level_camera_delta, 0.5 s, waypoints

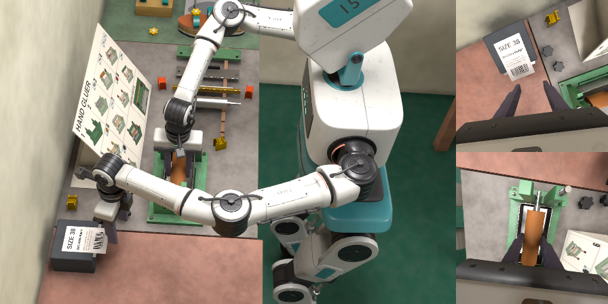R -59 1540 1113, 0 100 0, -100 0 4, 43. L -207 1501 897, 0 100 0, 27 0 96, 61. Base. Camera 1616, 4 79 61, 100 -5 0

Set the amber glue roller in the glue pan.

R500502500500500500515 L500500500 B500500500
